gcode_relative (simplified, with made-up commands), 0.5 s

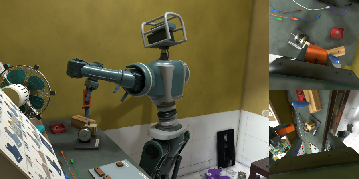R 366 11 1087, 7 71 -70, -6 -70 -71, 90. L 417 260 1099, 15 32 -93, 91 -42 0, 42. Base. Camera -700 1182 1440, 61 -77 -19, -78 -62 3

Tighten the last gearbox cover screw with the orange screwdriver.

T2 G91 G1 X0.0 Y0.0 Z0.0 A0.0 B0.0 C0.0 S31.7
